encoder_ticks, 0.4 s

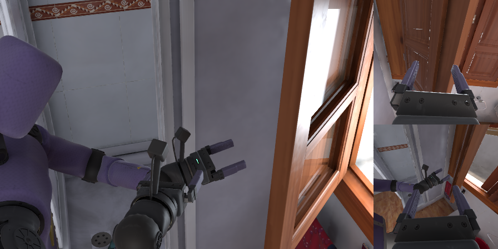R joints 43 50 4 132 -82 69 -5, 315 -109 1381, 51 84 -19, 86 -49 13, 68. L joints 39 24 -51 106 -46 -56 -106, 489 77 1248, 97 2 22, 2 -100 -1, 68. Torso joints 539. Camera 178 -733 1932, 20 80 -57, 97 -25 -1
2540,2622,2097,3549,1115,2830,1993,68,2496,2327,1473,3256,1521,1412,847,68,539

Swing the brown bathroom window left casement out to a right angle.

2540,2621,2097,3550,1115,2830,1993,68,2589,2023,1448,2944,1461,1247,827,68,539
